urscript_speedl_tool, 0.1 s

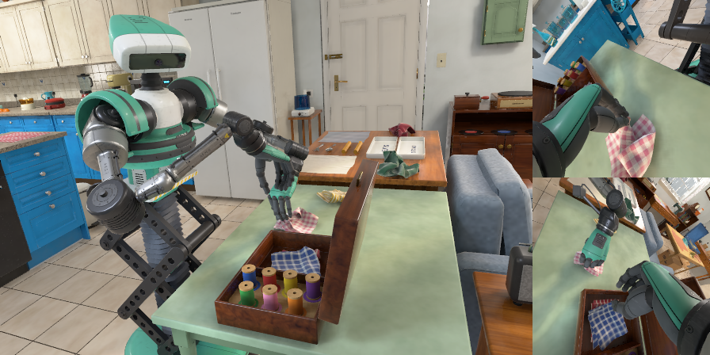R -12 350 953, 0 100 -1, 75 1 66, 25, tips 15 27 124, 21 67 125, 4 67 125, -12 67 121, -28 69 109. L 1 510 1111, 0 100 0, 58 0 82, 0, tips 14 -37 126, 21 -50 125, 3 -49 126, -12 -47 121, -27 -49 109. Base. Camera 564, -3 32 95, 100 9 0

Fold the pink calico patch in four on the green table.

speedl(in_tool([0.000, 0.000, 0.000, 0.00, 0.00, 0.00]), a=5) # right
rq_move(188) # right
set_thumb([0.000, 0.000, 0.000]) # right
set_index([0.000, 0.000, 0.000]) # right
set_middle([0.000, 0.000, 0.000]) # right
set_ring([0.000, 0.000, 0.000]) # right
set_little([0.000, 0.000, 0.000]) # right
speedl(in_tool([0.000, 0.000, 0.000, 0.00, 0.00, 0.00]), a=5) # left
rq_move(255) # left
set_thumb([0.000, 0.000, 0.000]) # left
set_index([0.000, 0.000, 0.000]) # left
set_middle([0.000, 0.000, 0.000]) # left
set_ring([0.000, 0.000, 0.000]) # left
set_little([0.000, 0.000, 0.000]) # left
set_base([0.000, 0.000, 0.00])
